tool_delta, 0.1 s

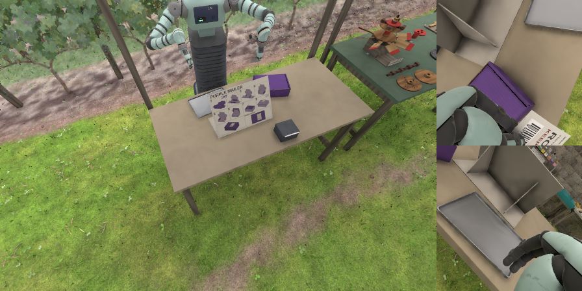R -244 992 1317, 1 100 0, 42 0 -91, 44, tips 13 11 105, 17 67 105, 4 68 105. L 251 962 1341, -4 82 57, -6 -57 82, 0, tips 12 -34 104, 17 -42 105, 3 -42 105. Base. Camera 1964, -3 85 53, 100 3 0

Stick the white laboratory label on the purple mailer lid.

R505504500500499500501t500500500i501500500m500501500 L494497502500501500500t501485494i499507497m501505498 B519536491
